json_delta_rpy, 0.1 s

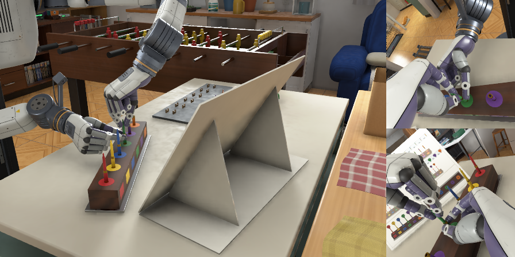R 437 129 74, 62 73 -28, 76 -65 0, 0, tips 15 39 124, 16 56 125, 7 45 63, -10 43 56, -22 42 51. L 444 134 110, 0 0 -100, 48 88 0, 0, tips 17 -39 124, 17 -55 125, 7 -45 63, -10 -43 56, -22 -42 51. Base. Camera 1098 -397 448, -58 71 -40, 78 63 0

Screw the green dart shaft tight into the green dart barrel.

{"left": {"rotation": {"roll": -0.2, "pitch": -0.1, "yaw": -11.7}}}
